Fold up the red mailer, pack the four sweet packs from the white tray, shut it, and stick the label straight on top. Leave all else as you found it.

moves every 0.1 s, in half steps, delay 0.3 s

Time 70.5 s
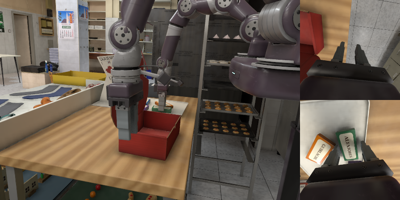C515 R520585527500600500481500402064e543463512 L489558377507600498469500405034e518439379

hold
R502498501500500500475
R502498504
R503498507
hold
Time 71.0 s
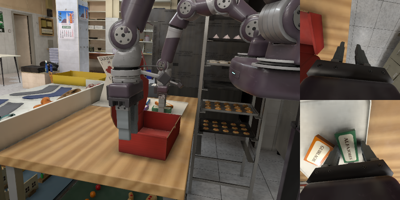C515 R520587527500600500481500402064e543465513 L489558377507600498469500405034e518439379

R502496501
R502484501
R502468501
R502444497
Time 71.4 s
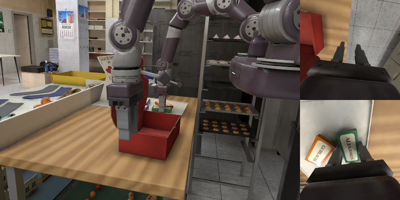C515 R520587528500600500481500402049e543465513 L489558377507600498469500405034e518439379

R504428489500502500500
R508440456500506500500
R510458420498508499500
R512466405498510499500
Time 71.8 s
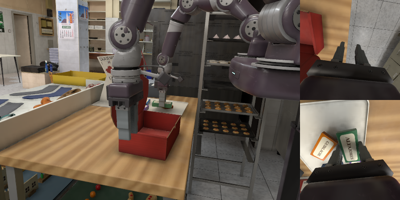C515 R520578528500600500480500402049e545459512 L489558377507600498469500405034e518439379

R515468402498510499500
R515468402497510501500
R512470402497510501500
R497480403
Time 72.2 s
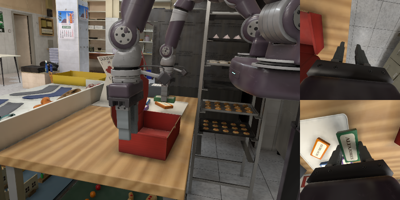C515 R522569511500600501474501403049e546448502 L489558377507600498469500405034e518439379

R484492402498502499500
R475498401
R470498403
R470498403
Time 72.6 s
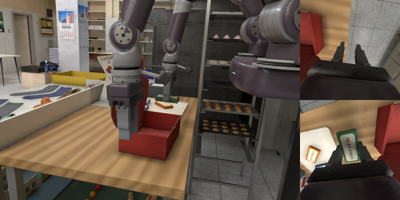C515 R523563490500600501469501405049e547441487 L489558377507600498469500405034e518439379

R471498401
R472500402
R472500402
R470498403
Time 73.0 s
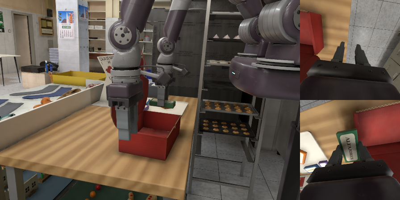C515 R516563469501600501469501405049e544442472 L489558377507600498469500405034e518439379

R470498403
R474500407
R474502415
R477506426
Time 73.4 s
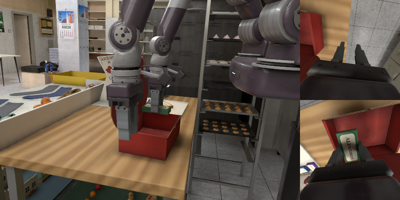C515 R509563448500600501469501405049e542446458 L489558377507600498469500405034e518439379

R483508439
R491506464
hold
hold
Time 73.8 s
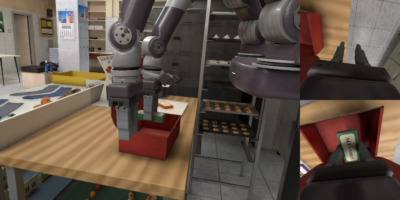C515 R503565430501600501469501405049e541451448 L489559377507600498469500405034e518439379

hold
hold
R505516499
R509534496
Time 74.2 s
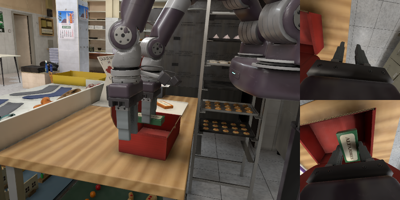C515 R502565427500600500469500405049e541453445 L489558377507600498469500405034e518439379

R508548498
R504556500
R503560502
R503556502
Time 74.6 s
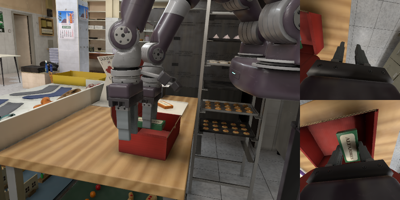C515 R503571427501600500469500405049e540456444 L489559377507600498469500405034e518439379

R502540501
R502522501
R503514502
R503512502
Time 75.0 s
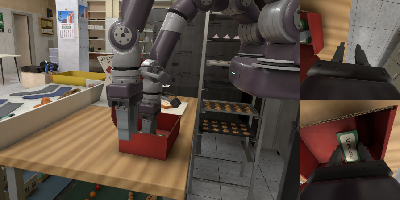C515 R503584427501600500469501405049e537467443 L489559377507600498469500405034e518439379

R502506501
hold
hold
R502500501499502502529
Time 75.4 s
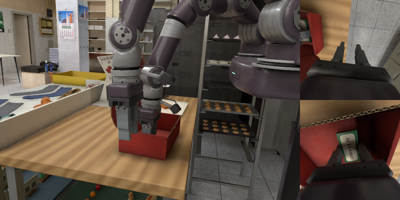C515 R503587427501600500469500405049e536471442 L489558377507600498469500405034e518439379

hold
hold
hold
R502486501
R502464501
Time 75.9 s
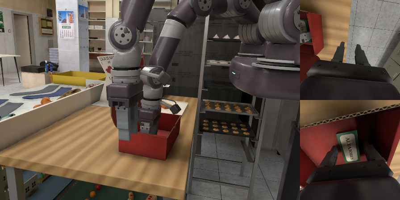C515 R503587427500600500468500405078e536471442 L489559377507600498469500405034e518439379

R502440501
R503420502
R507416516
R515428541
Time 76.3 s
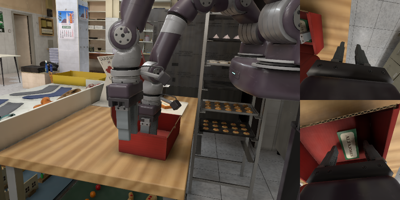C515 R503582427500600500468500405078e537468443 L489559377507600498469500405034e518439379

R521450566501500498500
R528474582
R532490591
R534498595
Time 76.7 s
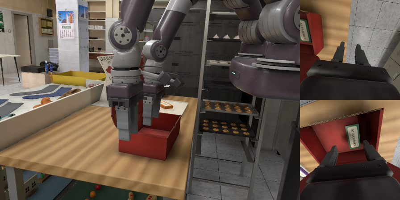C515 R505566432499600499468499405078e541453447 L489559377507600498469500405034e518439379

R534498595
R534498595
R534500595
R532500594
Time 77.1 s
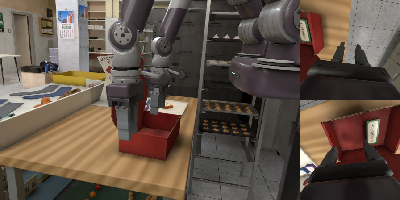C515 R511564452500600499468499405078e543446458 L489559377507600498469500405034e518439379

R532500594
R531500596
R533500597
R534498595
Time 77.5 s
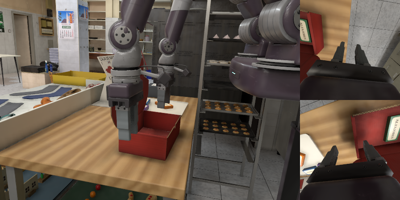C515 R518564472499600499468499405078e544442471 L489558377507600498469500405034e518439379

R512502589
R473508580
R446512575
R438514573
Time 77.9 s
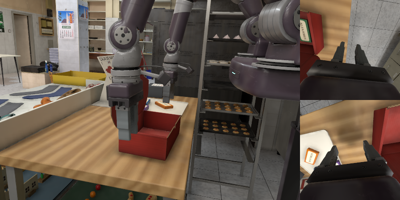C515 R524564492499600499468499405078e547441486 L489558377507600498469500405034e518439379

R439514571503500499500
R439512571
R438512573
R439512571502502501500
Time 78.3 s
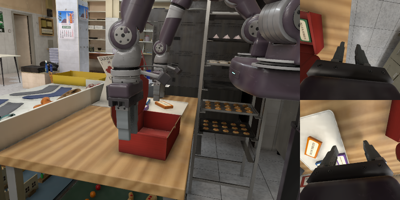C515 R513567508500600499468499405078e544447496 L489559377507600498469500405034e518439379

R437512570
R437514570
R454510554
R479504527
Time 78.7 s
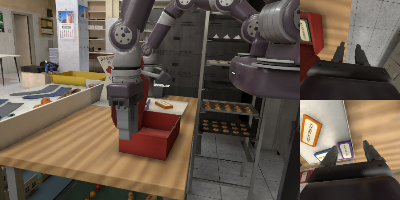C515 R499570524501600499467499405078e539457504 L489558377506600498469500405034e518439379

hold
hold
R501498498502500501500
hold
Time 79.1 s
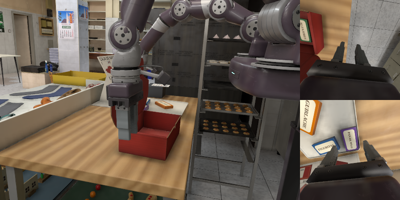C515 R491572533500600499467499405078e536467509 L489558377507600498469500405034e518439379

hold
R502528501500500500489
R504554500
R503550502
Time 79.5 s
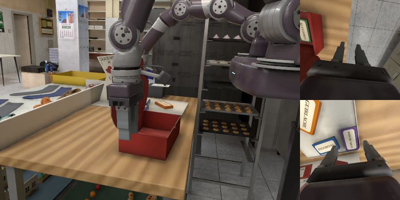C515 R490571533500600500467500405078e536467509 L489558377507600498469500405034e518439379

R502536501
R503528499
R501524498
R503516499
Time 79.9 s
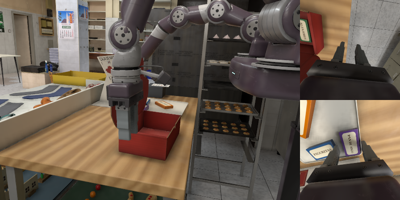C515 R491581533500600500467500405067e535475510 L489558377507600498469500405034e518439379

hold
hold
hold
R502498497500498500476
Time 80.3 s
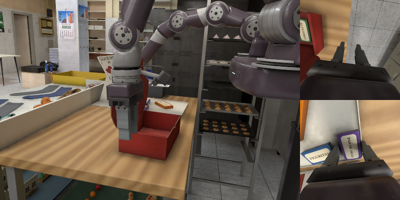C515 R491586533500600500467500405067e534479510 L489558377507600498469500405034e518439379

R500498496
hold
R501496498
R501482498
R503464499
